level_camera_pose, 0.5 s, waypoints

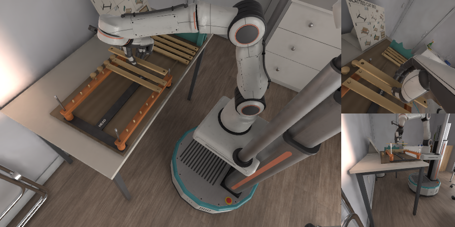R -107 658 718, 2 100 6, 48 -6 88, 22, tips 21 44 176, 34 87 178, 9 87 177, -14 60 80, -31 60 72. Base. Camera 1617, 7 84 54, 100 -8 0
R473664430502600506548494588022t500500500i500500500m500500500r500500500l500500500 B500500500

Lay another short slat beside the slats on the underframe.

R462675410502600505548495588007t503532488i497482494m499485493l501499500
